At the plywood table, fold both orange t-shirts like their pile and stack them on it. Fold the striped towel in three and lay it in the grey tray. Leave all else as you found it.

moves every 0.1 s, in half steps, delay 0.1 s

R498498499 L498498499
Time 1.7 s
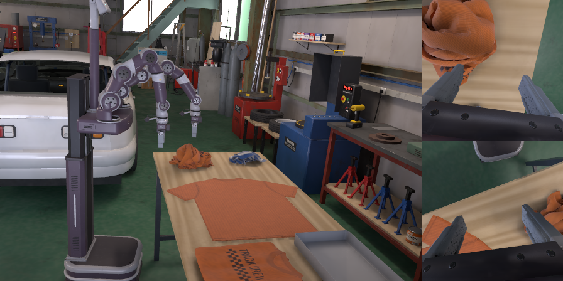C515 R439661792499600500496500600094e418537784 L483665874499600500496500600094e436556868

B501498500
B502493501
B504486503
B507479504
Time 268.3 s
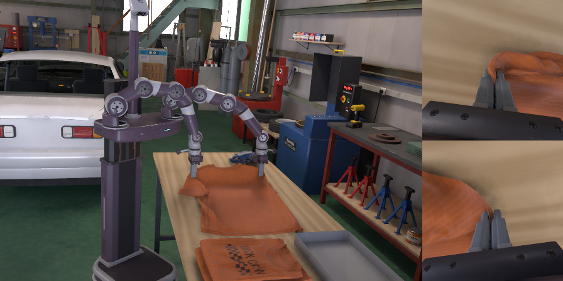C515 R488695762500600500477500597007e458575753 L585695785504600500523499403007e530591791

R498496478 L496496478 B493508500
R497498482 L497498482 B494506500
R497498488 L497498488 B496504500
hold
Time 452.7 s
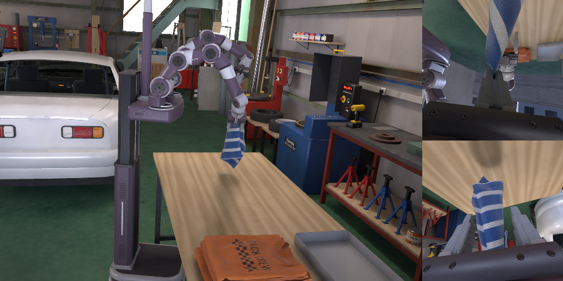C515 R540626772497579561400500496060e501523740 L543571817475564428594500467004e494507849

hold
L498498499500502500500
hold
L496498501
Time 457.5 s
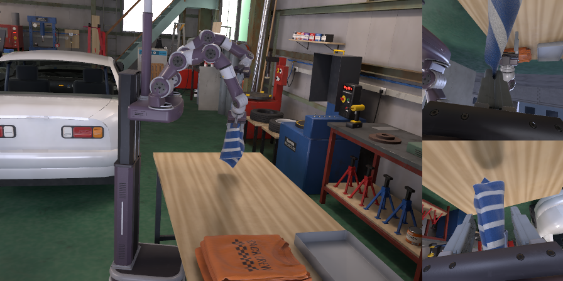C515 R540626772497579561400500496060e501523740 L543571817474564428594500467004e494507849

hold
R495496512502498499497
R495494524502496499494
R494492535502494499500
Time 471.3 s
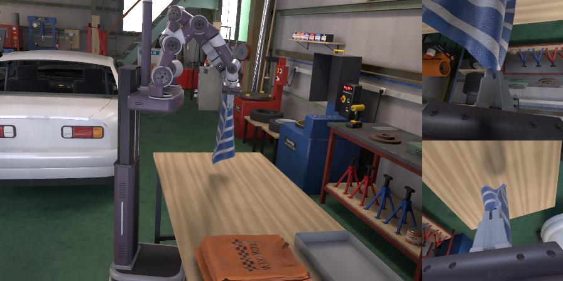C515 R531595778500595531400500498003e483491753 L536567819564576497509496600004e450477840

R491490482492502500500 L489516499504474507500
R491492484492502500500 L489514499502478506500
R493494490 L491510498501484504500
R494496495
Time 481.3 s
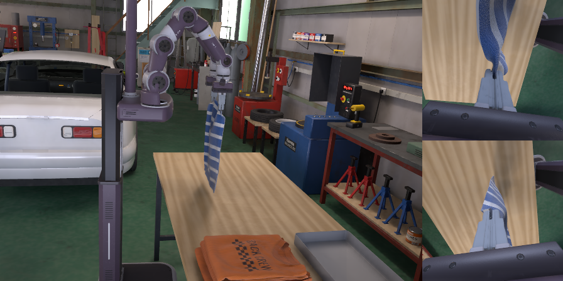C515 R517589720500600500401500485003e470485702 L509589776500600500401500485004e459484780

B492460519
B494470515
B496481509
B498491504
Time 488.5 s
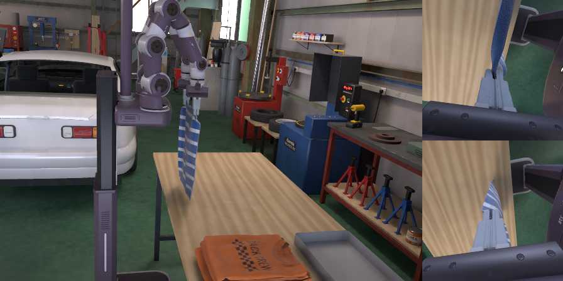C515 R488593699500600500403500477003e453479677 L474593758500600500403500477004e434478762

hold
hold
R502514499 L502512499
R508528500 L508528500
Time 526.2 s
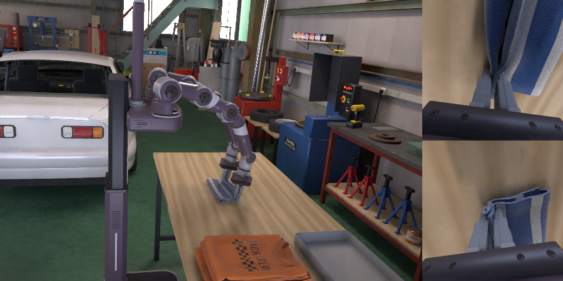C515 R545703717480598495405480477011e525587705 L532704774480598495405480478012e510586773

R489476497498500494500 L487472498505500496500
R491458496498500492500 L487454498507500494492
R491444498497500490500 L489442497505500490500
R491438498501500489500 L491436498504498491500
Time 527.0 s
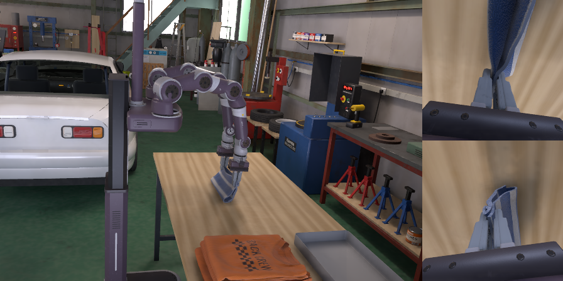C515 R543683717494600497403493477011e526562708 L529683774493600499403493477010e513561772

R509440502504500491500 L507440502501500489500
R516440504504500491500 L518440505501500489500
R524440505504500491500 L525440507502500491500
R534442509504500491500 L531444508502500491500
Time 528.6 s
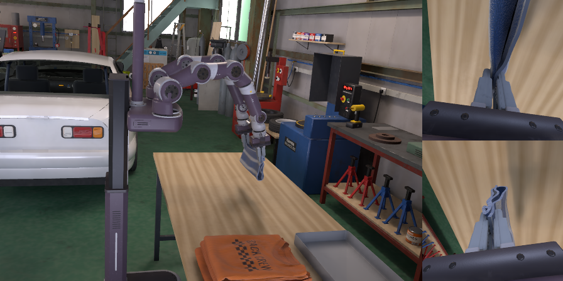C515 R574652724518598508404519477011e525539703 L560651781520598503405520477010e509537774

hold
hold
hold
L500500500
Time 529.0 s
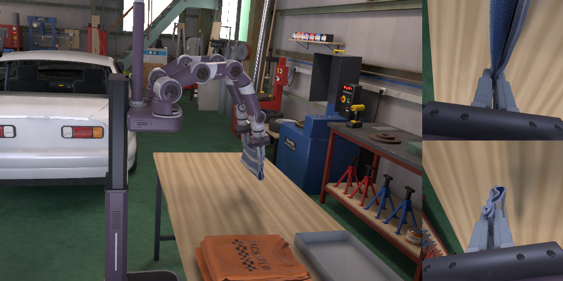C515 R574652724519598508405520477011e525539703 L560651781520598503405520477010e509537774

L500500500
hold
hold
L498498499
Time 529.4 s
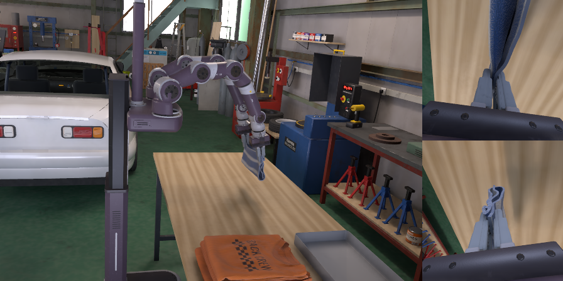C515 R574652724519598508405520477011e525539703 L560652781520598503405520477010e509537774

hold
hold
hold
hold
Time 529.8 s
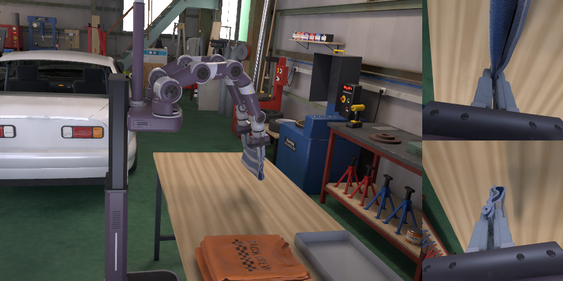C515 R574652724519598508405520477011e525539703 L560652781520598503405520477010e509537774

hold
hold
hold
hold
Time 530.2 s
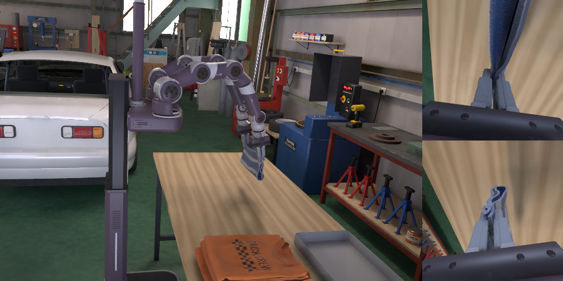C515 R574652724519598508405520477011e525539703 L560652781520598503405520477010e509537774

hold
hold
hold
hold
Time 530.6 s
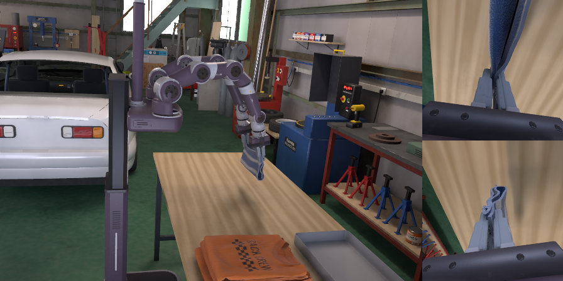C515 R574652724519598508405520477011e525539703 L560652781520598503405520477010e509537774

hold
hold
hold
B500499500
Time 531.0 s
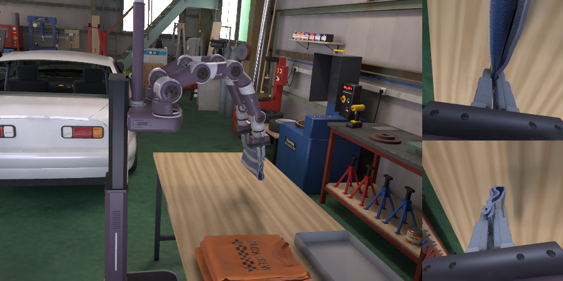C515 R574652724519598508405520477011e525539703 L560652781520598503405520477010e509537774

B501494500
B501487500
B502480501
B503474501
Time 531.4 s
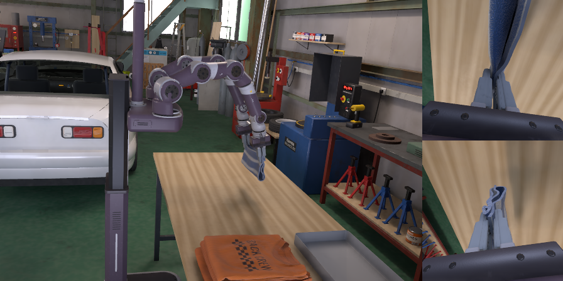C515 R575652721519598507405520477011e526539701 L561652778520598502405520477010e510537772

B504467500
B504461500
B505456501
B505450502
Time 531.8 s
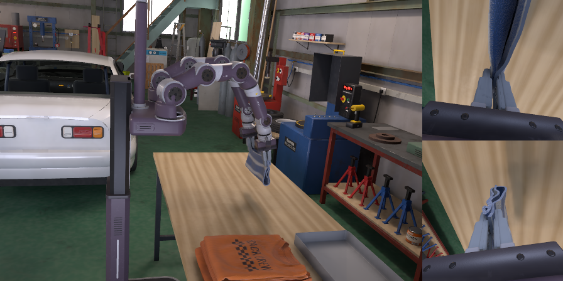C515 R580652706519598508405520477011e530539687 L566652763520598502405520477010e515537758

B506445501
B506441501
B507438501
B507434501
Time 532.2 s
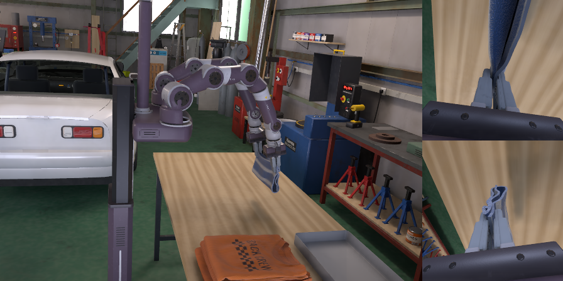C515 R588652684519598508405520477011e538539666 L574652740520598503405520476010e522537736

B507432501
B508430502
B508429502
B508429501
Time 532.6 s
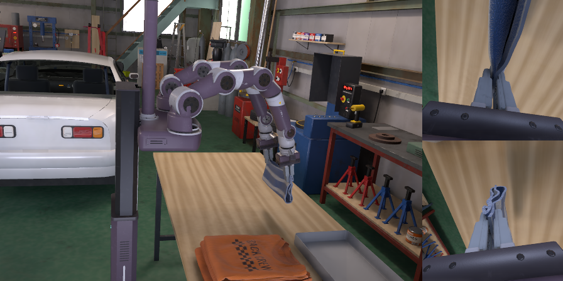C515 R598652655519598508405520476011e548539638 L584652712520598503405520476010e532537708

B507430501
B507430502
B507431502
B508434501
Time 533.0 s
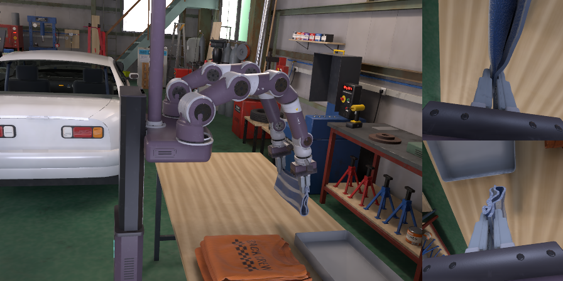C515 R608652626518598508405520476011e559539609 L594652683520598503405520476010e542537679

B507438501
B506441501
B506445501
B506450501
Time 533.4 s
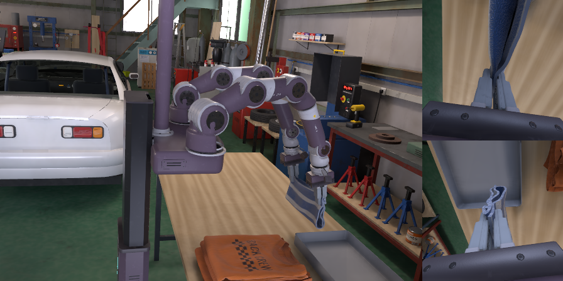C515 R618652601518598508405520476011e568539582 L603652658520598503405520475010e551537653

B505455501
B504461501
B503466501
L497498503499498498500 B503473500
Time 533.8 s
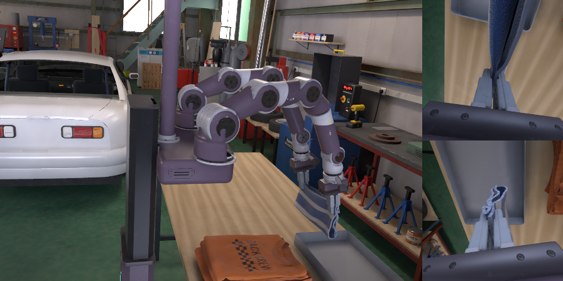C515 R625652583518598509405520476011e575539564 L610652640520598503405520475010e558537634

B502480500
B501487500
hold
hold
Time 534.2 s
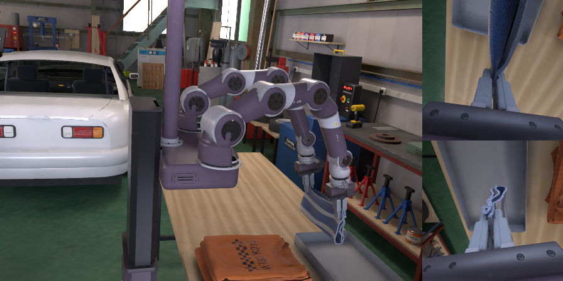C515 R627652576518598509405520476011e579539555 L612652632520598503405520474010e561537625

hold
hold
hold
hold
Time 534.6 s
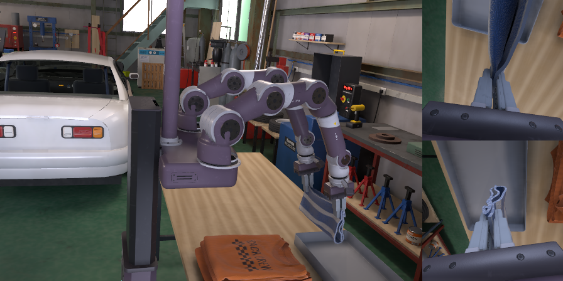C515 R627652577519598508405520475011e579539555 L612652633520598503405520474010e561537625

hold
hold
hold
hold
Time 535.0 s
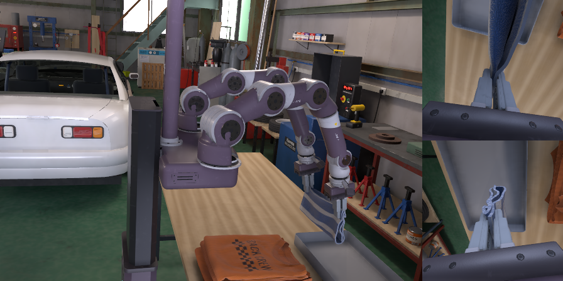C515 R627652576518598508405520476011e579539555 L612652633520598503405520474010e561537625

hold
hold
B502498497
B507493487
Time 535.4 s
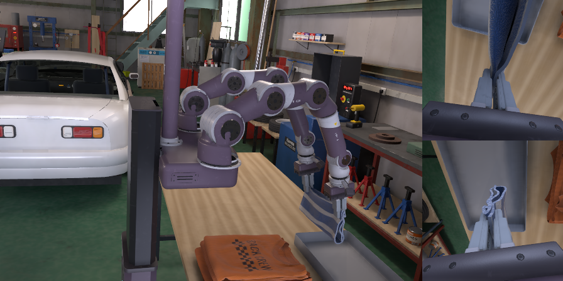C515 R627652576518598508405520476011e579539555 L612652633520598503405520474010e561537625

B513486477
B513485476
B508491486
hold
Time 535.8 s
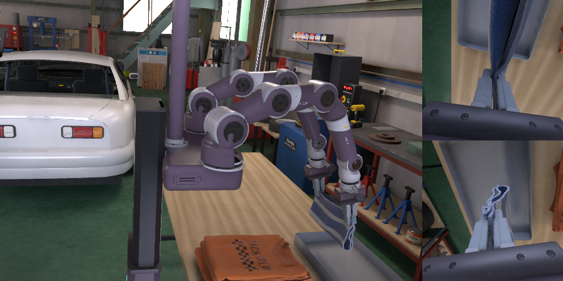C515 R634652564519598507404520481011e583539546 L623652621520598502404520480010e570538617

hold
hold
hold
hold
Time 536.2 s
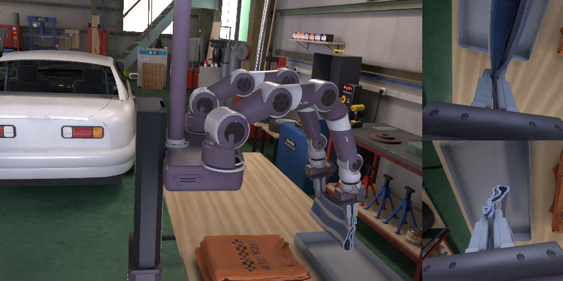C515 R632651564519598507404520481011e584538545 L621651622520598502404520480010e571537616

hold
hold
hold
hold
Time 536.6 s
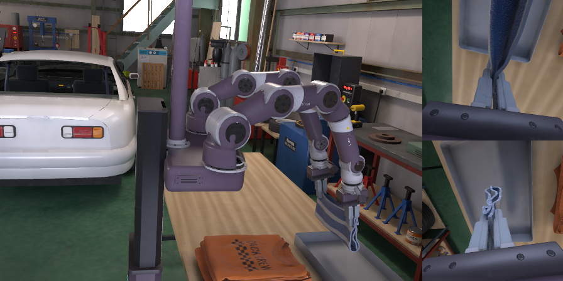C515 R634652563519598507404520481011e584539545 L623652621520598502404520480010e571537616

hold
R495498489498500501500 L493498490501500502500
R493500475499500504500 L489500476499500504500
R489498464498500507500 L486500465500500506500
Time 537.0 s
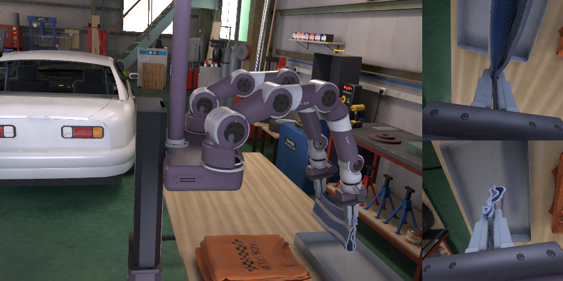C515 R633652562518598506404519481011e584538545 L621652620519598502404519480010e571537616

R485498456496500507500 L481498457498500509500
R483498455496498507500 L479496456498498509500
R481498456496498507500 L477498457498498509500
R481496457495500510500 L477498457496500509500
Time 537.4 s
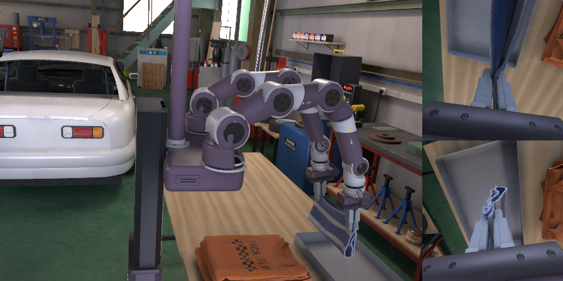C515 R630652553512599505403513479011e585537540 L618652611513599501403513479010e571536611

R483498457495500510500 L480498460496500509500
R488498464496498507500 L484498467498500507500
R490498474497500505500 L487500477500500506500
R494498487497500503500 L492498488
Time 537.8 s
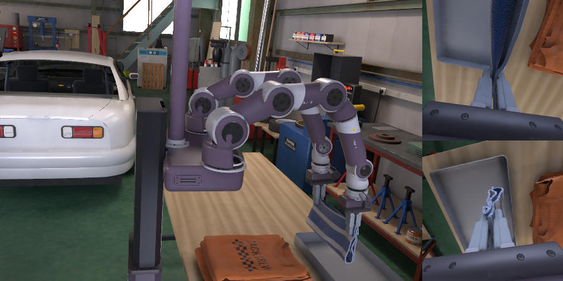C515 R627652545506600502403507478011e586536535 L614652603507600500403507478010e570536606

L495498497
R496498501
hold
hold
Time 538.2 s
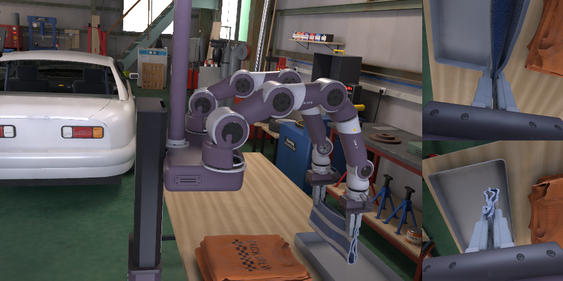C515 R626652544506600501403506478011e586536535 L614652602506600500403506478010e570536604

hold
hold
hold
hold
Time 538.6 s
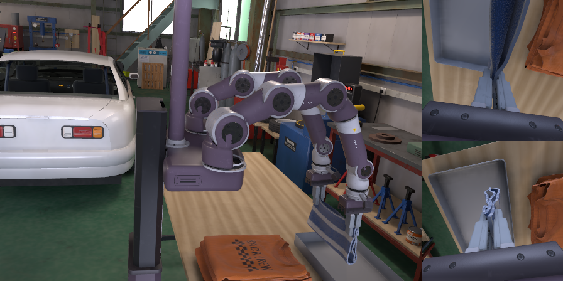C515 R626652544506600501403506478011e586536535 L614652602506600500403506478010e570536605

hold
hold
hold
hold
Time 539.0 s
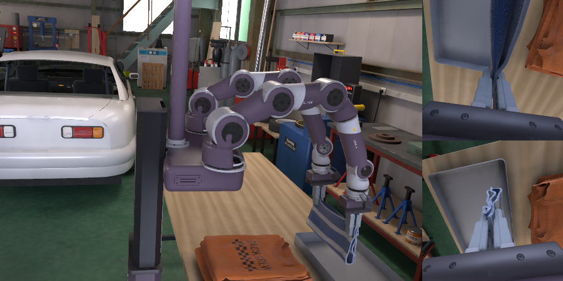C515 R626652544506600501403506478011e586536535 L614652602506600500403506478010e570536605

hold
hold
hold
hold
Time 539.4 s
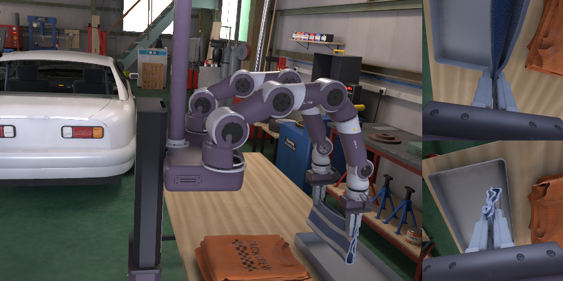C515 R626652544506600501403506478011e586536535 L614652602506600500403506478010e570536605

hold
hold
hold
hold
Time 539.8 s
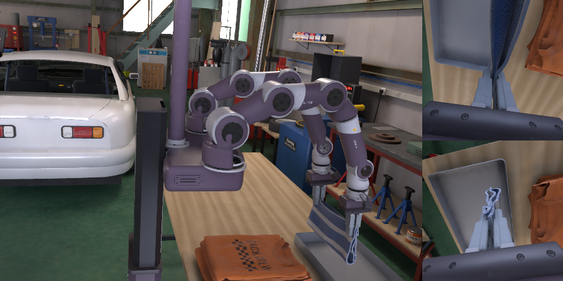C515 R626652544506600501403506478011e586536535 L614652602506600500403506478010e570536605

hold
hold
hold
hold
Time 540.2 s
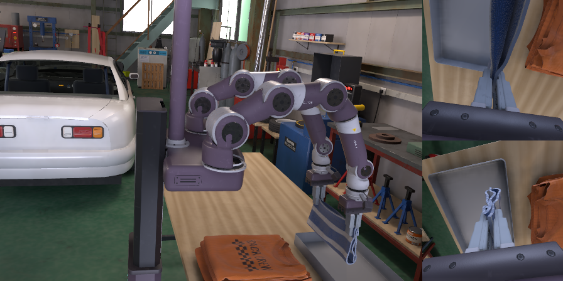C515 R626652544506600501403506478011e586536535 L614652602506600500403506478010e570536605

R498500501 L496500501
R498512499e502516499 L496512501e502518501
R498528499e502532499 L498528501e502534501
R498540501e502544499 L498542501e503546503
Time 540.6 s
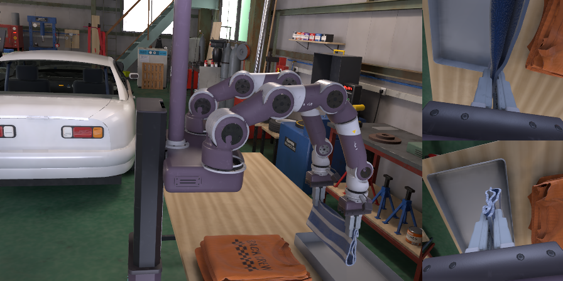C515 R626654544505600501403506478011e586537535 L614654602506600500403506478010e571538605

R498546501e504550499 L498548501e505550503
R498542499e504546499 L498542501e502546501
R498536499e502540499 L498534501e501540502
R496534499e502540499 L496532501e501538502
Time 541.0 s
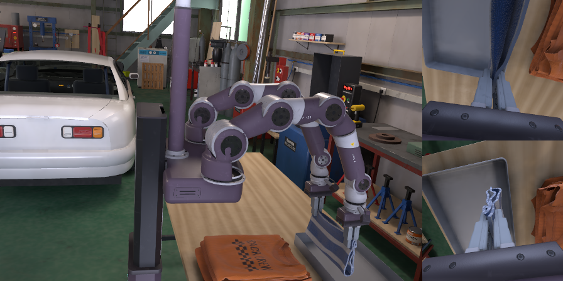C515 R627664544505600501403506478011e586547535 L614664602506600500403506478010e571547604

R496532501e500538500 L496532501e501538502
R498534501e500540500 L496534501e501540502
R498536501e501542498 L498536501e501542502
R498530499e499536498 L498530501e501538502
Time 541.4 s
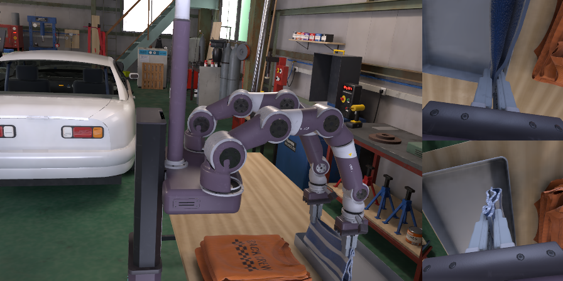C515 R626672544506600501403506478011e586555535 L614672602506600500403506478010e571555605

R498514499e499522498 L498516501e499524502
hold
hold
hold
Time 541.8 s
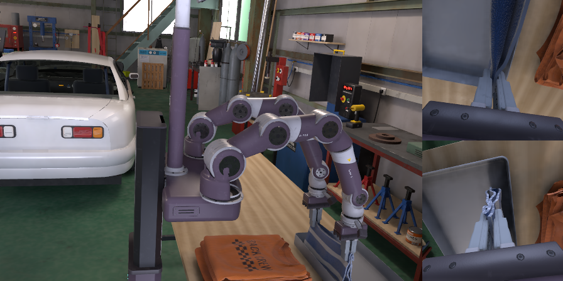C515 R626675544506600501403506478011e586559535 L614675602506600500403506478010e570560605

hold
hold
R502508499501500502500 L498506501499500502500
R504516499 L501514502499500504500
R508522500499500502500 L507522502
